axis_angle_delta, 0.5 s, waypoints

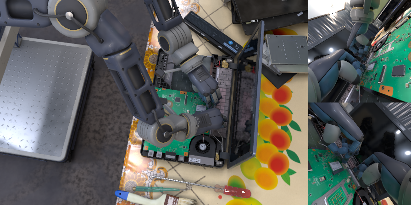R 894 -195 35, 37 17 -91, 83 38 41, 0, tips 17 37 67, 15 38 104, 5 37 62, -8 34 56. L 874 -152 31, 41 -43 -80, -54 59 -60, 0, tips 18 -37 67, 15 -40 104, 5 -37 62, -9 -34 56. Camera 790 -483 936, -8 33 -94, 99 16 -2

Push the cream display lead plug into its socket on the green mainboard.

right position: 0.0 0.4 0.0; thumb: 0.0 0.0 0.0; index: 0.0 0.1 0.0; middle: 0.0 0.0 0.0; ring: 0.0 0.0 0.0
left position: 0.0 0.0 0.0; thumb: 0.0 0.0 0.0; index: 0.0 0.0 0.0; middle: 0.0 0.0 0.0; ring: 0.0 0.0 0.0
